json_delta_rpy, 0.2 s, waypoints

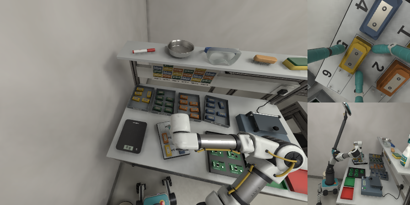R 491 -196 50, 9 -15 -98, 0 99 -15, 54, tips 0 -34 200, 28 17 200, -28 17 200. Base. Camera 312 -19 737, 56 -9 -82, -16 -99 0

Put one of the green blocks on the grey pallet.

{"arm": {"position": {"x": 1.3, "y": -0.1, "z": 15.7}, "rotation": {"roll": -0.2, "pitch": 0.2, "yaw": -0.2}, "thumb": {"thumb_x": 0.0, "thumb_y": 0.1, "thumb_z": 0.0}, "index": {"index_x": 0.3, "index_y": 0.0, "index_z": 0.1}, "middle": {"middle_x": -0.1, "middle_y": 0.3, "middle_z": 0.0}}, "base": {"forward": 0.0, "left": -0.2, "turn_left": 0.0}}
